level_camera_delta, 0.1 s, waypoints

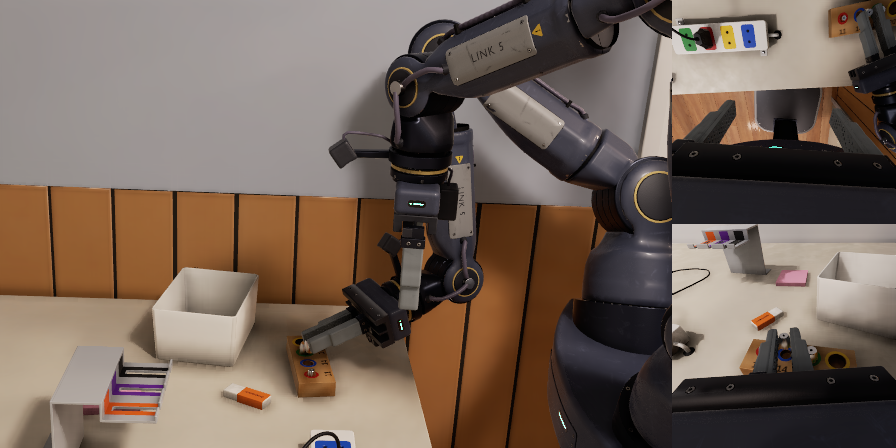R 0 547 1100, -87 31 -38, -40 0 92, 13. L 106 388 950, 0 100 0, 10 0 100, 110. Camera 604, 2 33 95, 100 -5 0

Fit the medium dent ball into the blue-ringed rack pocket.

R499510498500500499498 L500500500
